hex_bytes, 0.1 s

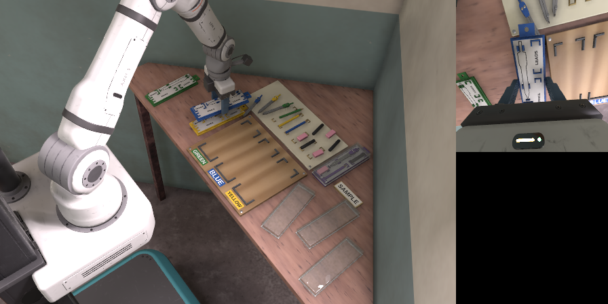R -28 1082 1013, -1 100 0, 46 0 -89, 57. Base. Camera 1151, 0 80 61, 100 0 0

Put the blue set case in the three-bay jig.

7F39188008087FC7CF890800800800
